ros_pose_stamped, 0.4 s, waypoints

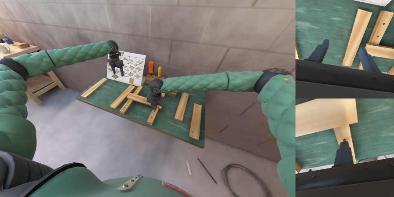R 597 50 71, 0 0 -100, -22 -98 0, 0. L 818 397 189, 1 0 -100, -27 -96 0, 73. Base. Head 11 45. Camera 144 19 641, 68 13 -72, 18 -98 0
right_pose: {position: {x: 0.5970, y: 0.0504, z: 0.0708}, orientation: {x: -0.994, y: 0.109, z: 0.000, w: 0.002}}
right_gripper: {position: 0.0000}
left_pose: {position: {x: 0.8177, y: 0.3965, z: 0.1886}, orientation: {x: -0.991, y: 0.136, z: -0.004, w: 0.000}}
left_gripper: {position: 0.0733}
base: {forward: 0.0000, left: 0.0000, turn_left: 0.000}
head: {pan: 0.184, tilt: 0.790}

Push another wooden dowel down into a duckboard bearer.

right_pose: {position: {x: 0.5967, y: 0.0509, z: 0.0576}, orientation: {x: -0.994, y: 0.109, z: 0.000, w: 0.001}}
right_gripper: {position: 0.0001}
left_pose: {position: {x: 0.8176, y: 0.3967, z: 0.1885}, orientation: {x: -0.991, y: 0.136, z: -0.004, w: 0.000}}
head: {pan: 0.183, tilt: 0.790}
